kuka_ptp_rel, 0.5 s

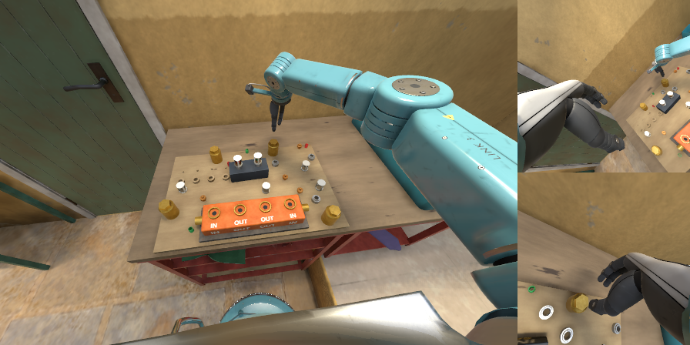R joints 98 11 -96 48 68 -72 67, 693 -145 145, -13 7 -99, 90 -41 -15, 38, tips 15 21 125, 24 73 125, 6 74 125. L joints 140 37 -70 88 95 -109 47, 449 192 558, 0 0 -100, -99 12 1, 75, tips 15 -1 124, 24 -89 125, 6 -93 125. Torso joints 267. Base. Head -8 51. Camera 160 -10 535, 62 -8 -78, -13 -99 0

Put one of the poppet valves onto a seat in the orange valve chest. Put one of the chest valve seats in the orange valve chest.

R: PTP_REL {A1 -0.55, A2 6.52, A3 0.94, A4 12.28, A5 -1.22, A6 7.30, A7 -8.70}
R: GRIP(37.9)
L: PTP_REL {A1 -11.24, A2 5.40, A3 -0.82, A4 13.03, A5 0.84, A6 14.36, A7 -6.43}
L: GRIP(34.6)
L: SET_thumb({thumb_x 0.0, thumb_y -16.0, thumb_z 0.3})
L: SET_index({index_x -0.1, index_y 13.7, index_z -0.2})
L: SET_middle({middle_x -0.1, middle_y 19.1, middle_z 0.1})
